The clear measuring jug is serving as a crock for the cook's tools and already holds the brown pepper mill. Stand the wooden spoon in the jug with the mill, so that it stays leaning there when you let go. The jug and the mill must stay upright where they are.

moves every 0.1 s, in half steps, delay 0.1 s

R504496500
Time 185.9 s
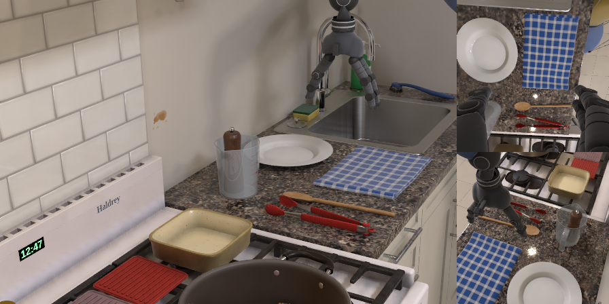C521 R571634697500600500585500447152t500408677i515590678m485590678e632534790

R504496500
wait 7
Rt500501500i500499500m500499500
R500498496500494500500t500509500i500491500m500491500
R497500490500486500500t500512500i500488500m500488500
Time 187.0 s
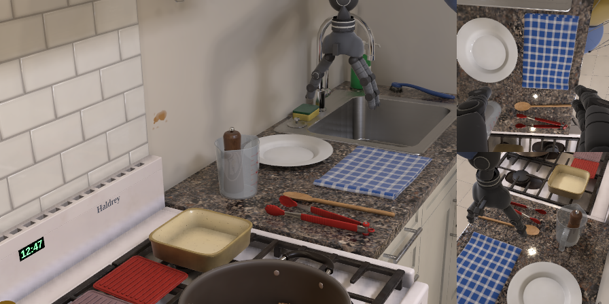C521 R571634697500600500586500449152t500412677i515587679m485587679e632534790

R497500482500480500500t500511499i500489499m500489499
R496502478500476500500t500508499i500490499m500490499
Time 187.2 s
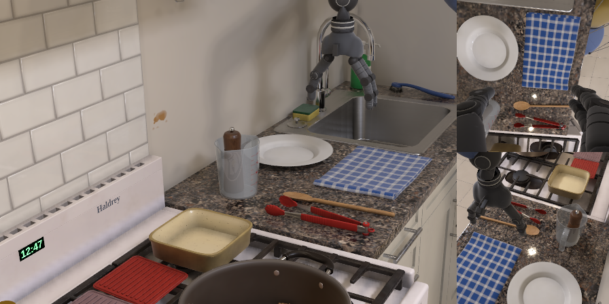C521 R570635696500600500588500453138t500419677i515579679m485579679e631533788

R494504476500472502500t500506500i500489500m500489500
R492504474500468502500t500506500i500488500m500488500
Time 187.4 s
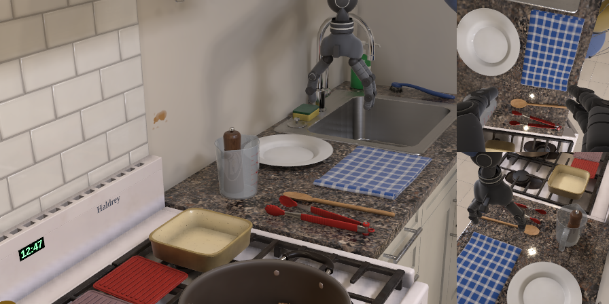C521 R569635693500600500592500461127t500424676i515573678m485573678e630533785

R490506471498464500500t500506500i500488500m500488500
R490506469498464500500t500507500i500488500m500488500
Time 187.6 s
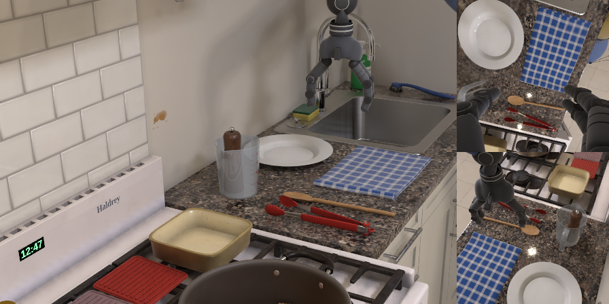C521 R568636690500600500596500473115t500428677i515565678m485565678e629532782

R490508471500464500500t500508500i500488500m500488500
R492508470500462500500t500509500i500488500m500488500
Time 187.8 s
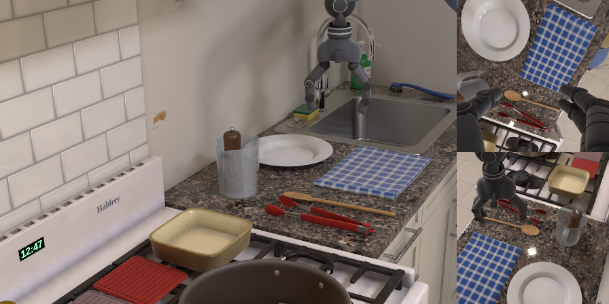C521 R567637687500600500599500486104t500432677i515558678m485558678e628531778

R492512470500462500500t500509500i500488496m500488496
R492512470498462502500t500509500i500488491m500488491
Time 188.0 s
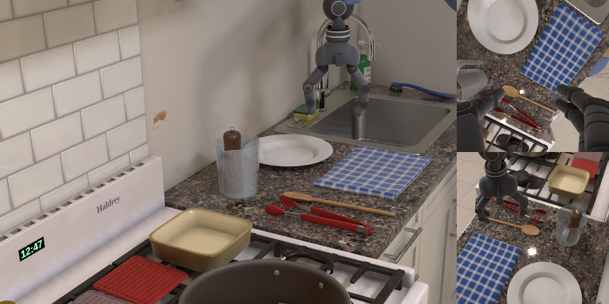C521 R565639683501600501600499503087t500439677i515548677m485548677e627530775

R492512470498462502500t500510500i500487484m500487484e473516480
R492514470498462500500t500510500i500488487m500488487e461528487
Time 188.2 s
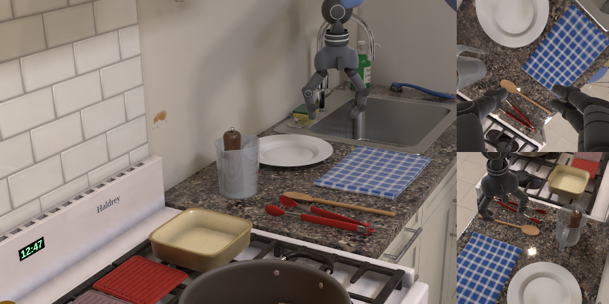C521 R564640681500600500599500514076t500443677i515541671m485541671e625530772

R490518471498464500500t500511494i500489492m500489492e463524481
R490522471500464500500t500512488i500490497m500490497e474512474
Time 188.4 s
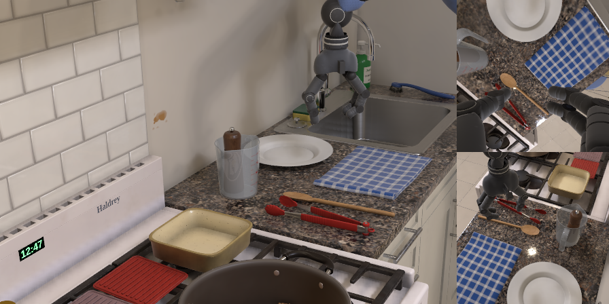C521 R563642677500600500596500527061t500450676i515533662m485533662e621533770

R492522470500462502500t500512484i500494499m500494499
R492524470500462502500t500512488i500495500m500495500
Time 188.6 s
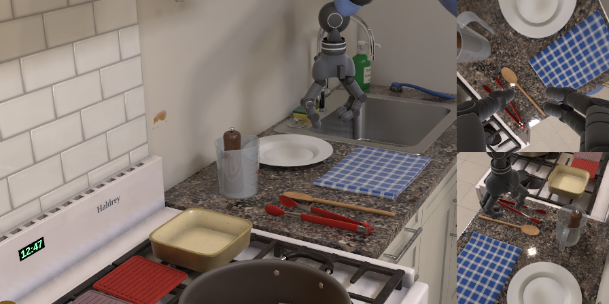C521 R562645675501600500592499539046t500459668i515527660m485527660e620533766

R492526472498462500500t500509494i500497500m500497500
R492532472498464500500t500507498
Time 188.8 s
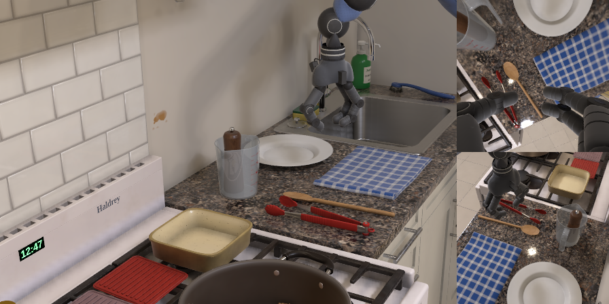C521 R561648671500600501585500552036t500467660i515525660m485525660e618533763

R490536473498464500500t500505500
R492540470498462500500t500505500e462528477
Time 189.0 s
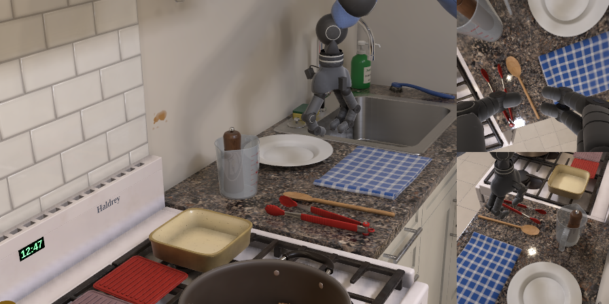C521 R559653667500600500576499565030t500471659i515524660m485524660e616533759

R492544472500464502500t500504499i500499499m500499499e453544485
R492548476500466502500t500505499i500497499m500497499
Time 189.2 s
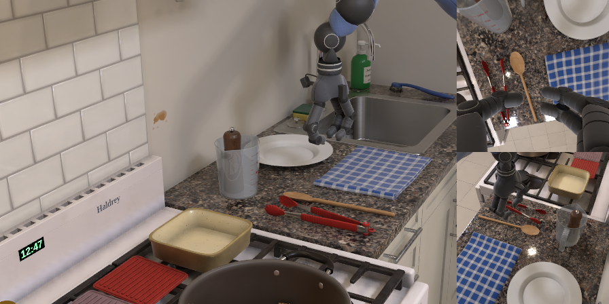C521 R558656665501600500568499573028t500473659i515523660m485523660e612537757

R493548480498470500500t500501500i500501500m500501500
R497544480498474500500i500501501m500501501
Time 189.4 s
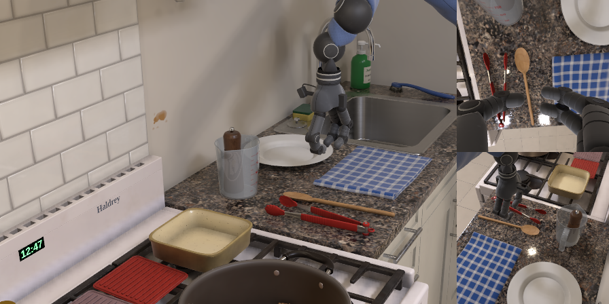C521 R557662663500600501559499581024t500476658i515522660m485522660e609539755

R499542484498478502500
R499534490500482502500
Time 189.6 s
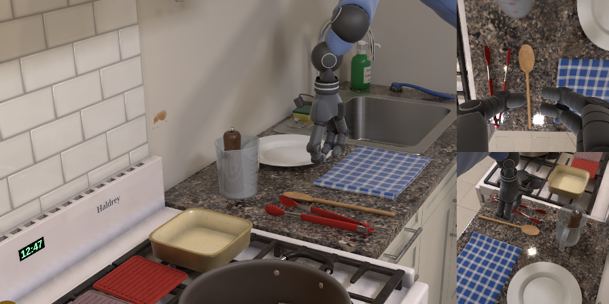C521 R556667661500600500552499586026t500475658i515523660m485523660e607541752

R500520496
hold
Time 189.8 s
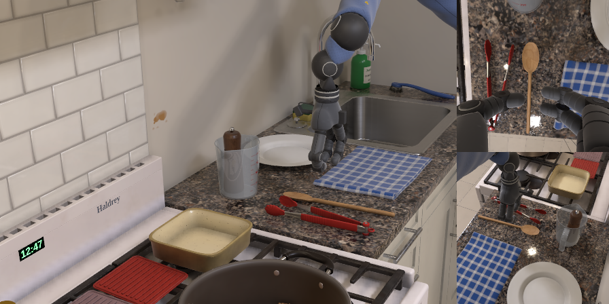C521 R556671660500600501546499589026t500475659i515524660m485524660e606541751

R504496500498500500500
hold
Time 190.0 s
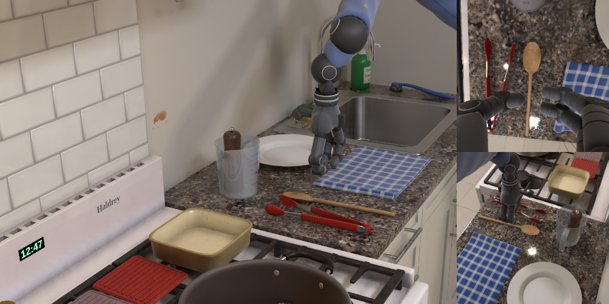C521 R556671660500600501546500589026t500475659i515524660m485524661e606542751

hold
R502498500
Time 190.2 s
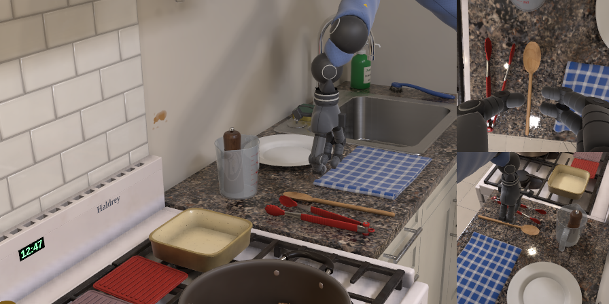C521 R556671660500600500546500589026t500475659i515524660m485524661e606542751

hold
R504496502
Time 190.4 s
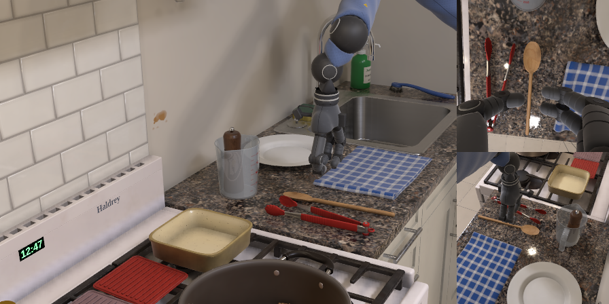C521 R556671659500600500546500589026t500475659i515524661m485524661e606542751

hold
hold
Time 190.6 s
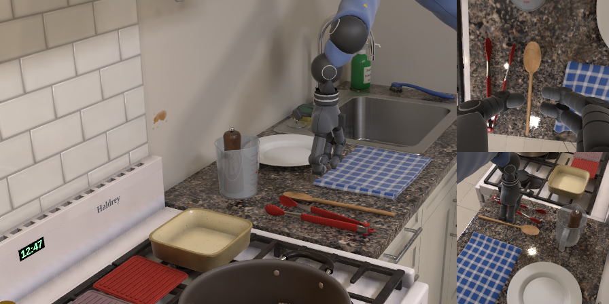C521 R556671660500600500546500589026t500475659i515524661m485524661e606542751

R504496500
hold
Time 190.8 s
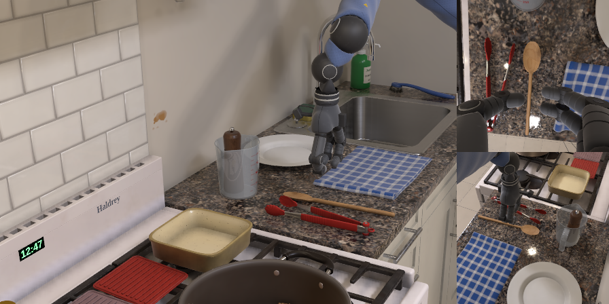C521 R556671660500600500546500589026t500475659i515524661m485524661e606542751

R502508500
R498530502
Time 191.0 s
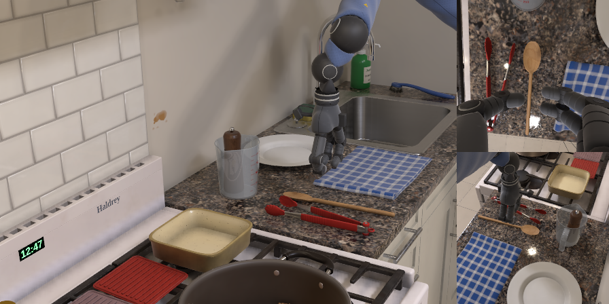C521 R556671659500600500546500589026t500475659i515524661m485524661e606542751

R496550502
R496558502
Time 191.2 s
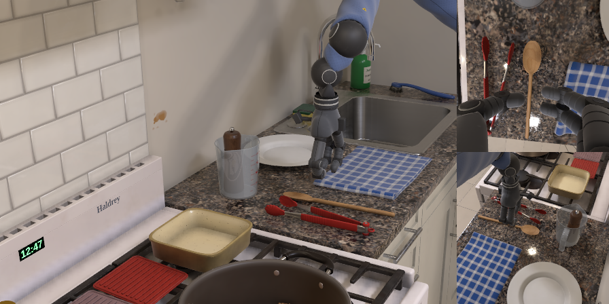C521 R555678660500600500546500589026t500475659i515524661m485524661e604545750

R496556502
R498546502
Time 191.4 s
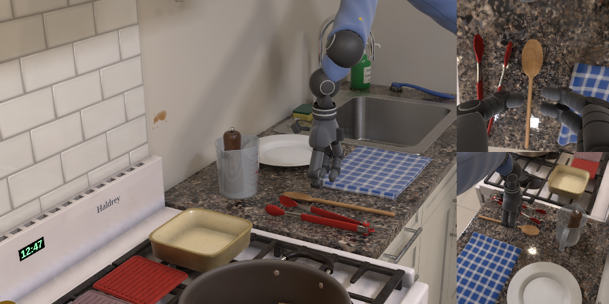C521 R554683660500600500546500589026t500475659i515524661m485524661e601548749

R500530500
R502512500
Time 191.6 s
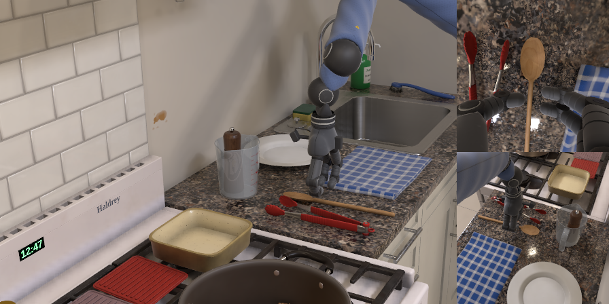C521 R554687660500600500546500589026t500475659i515524661m485524661e600550749

hold
hold
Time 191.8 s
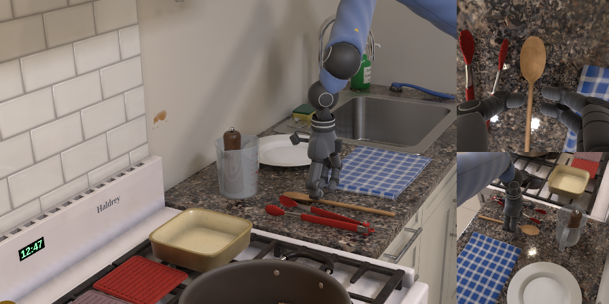C521 R554688660500600500546500589026t500475659i515524661m485524661e600550749

R502496502500502500500
hold
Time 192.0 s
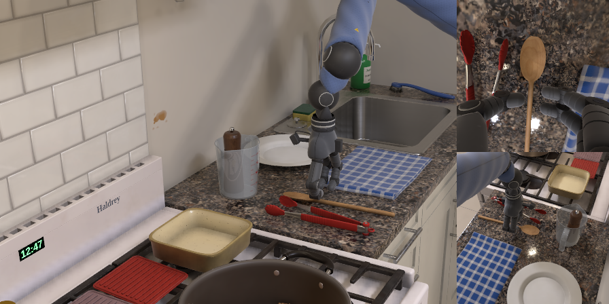C521 R554688660500600500547500588026t500475659i515524661m485524661e599550749

R502504500
R502516500
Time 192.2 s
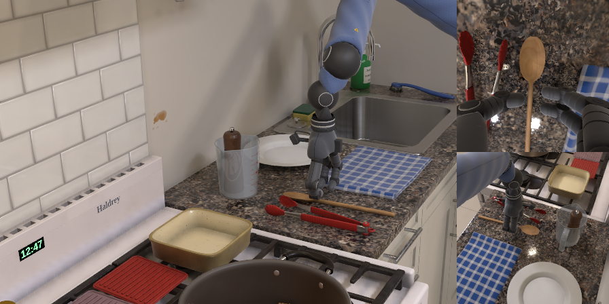C521 R554688660500600500547500588026t500475659i515524661m485524661e599550749

R502526502
R502526502
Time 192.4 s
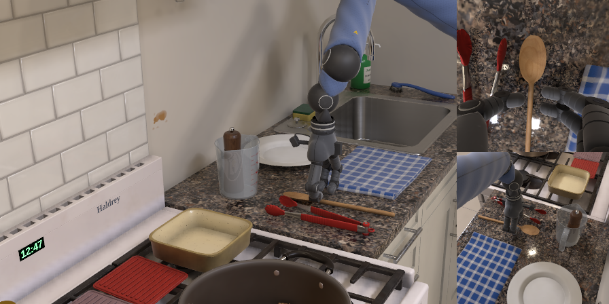C521 R554691660500600500547500588026t500475659i515524661m485524661e598552748

R502520500
R502514500
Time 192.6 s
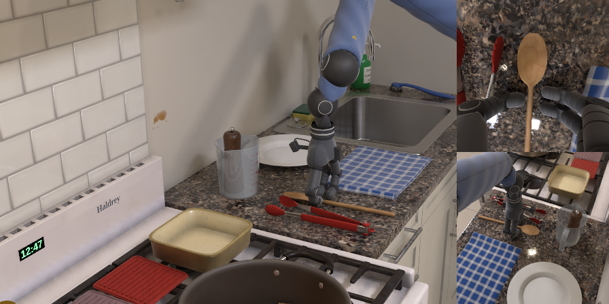C521 R554694660500600500547500588026t500475659i515524661m485524661e597553748

R502508502
Rt500504500i500496500m500496500
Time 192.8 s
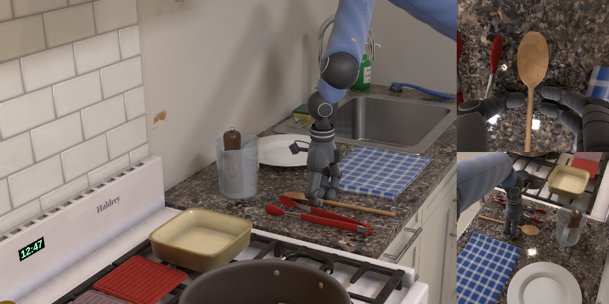C521 R554694660500600500547500588026t500475658i515523660m485523660e597553747

Rt500505500i500495500m500495500
hold
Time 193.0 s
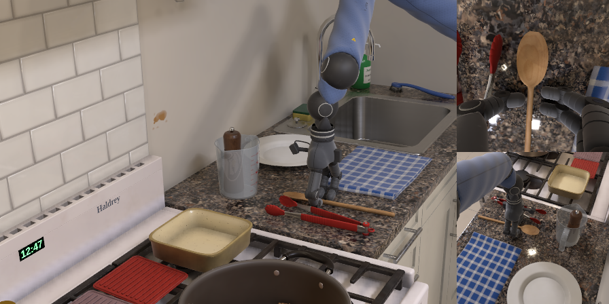C521 R554695660500600500547500588020t500478658i515520660m485520660e597553747

Rt500503501i500496501m500496501
Ri500496501m500496501
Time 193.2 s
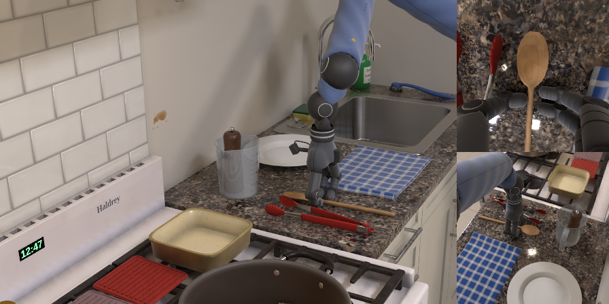C521 R554695660500600500547500588016t500480658i515518660m485518660e597553748

Rt500503501i500496501m500496501
R504504502t500503500i500495500m500495500
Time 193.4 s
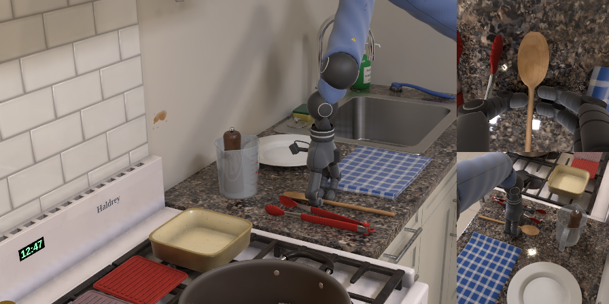C521 R554694660500600500547500588013t500481658i515516660m485516660e597553748

Rt500504500i500495500m500495500
Rt500504500i500495500m500495500
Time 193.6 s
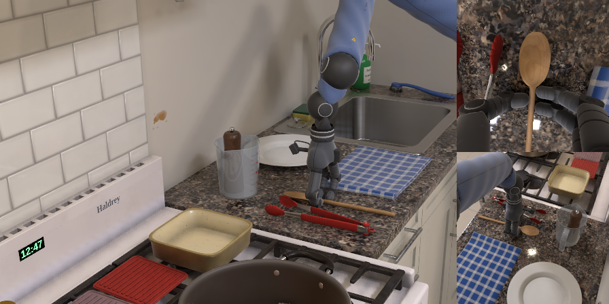C521 R554694660500600500547500588008t500483658i515513660m485513660e597553748

Rt500501500i500499500m500499500
Rt500505496i500496497m500496497
Rt500510494i500492495m500492495
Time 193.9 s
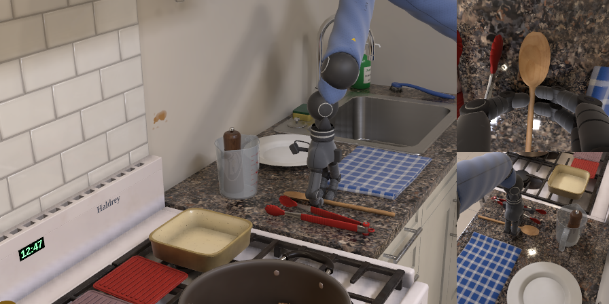C521 R554694660500600500547500588007t500483658i515513660m485513660e597553748

Rt500511493i500491495m500491495
Rt500511494i500491496m500491496
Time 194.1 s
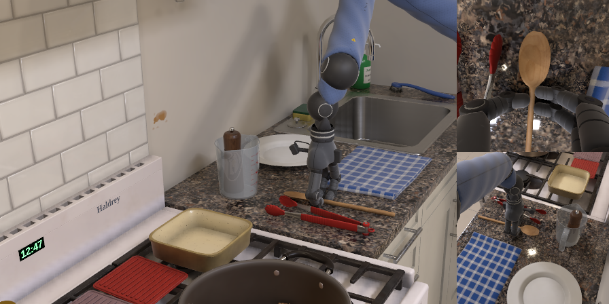C521 R554695660500600500547500588005t500485657i515512659m485512659e597553747

Rt500510495
hold
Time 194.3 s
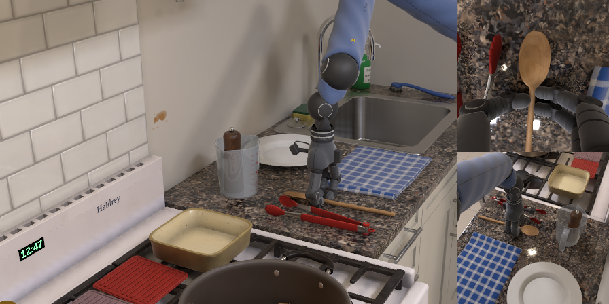C521 R554695660500600500547500588005t500485657i515512658m485512658e597553747

hold
R502490500
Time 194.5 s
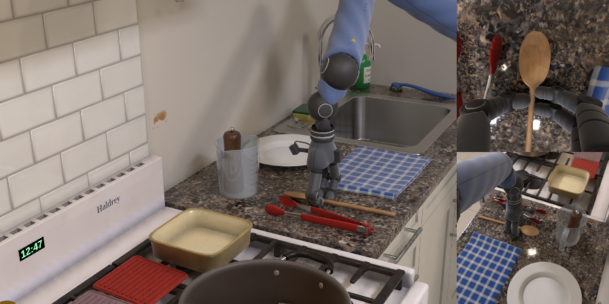C521 R554695660500600500547500588005t500485657i515512658m485512658e597553747

R502480500
R502468502t500511495i500490496m500490496
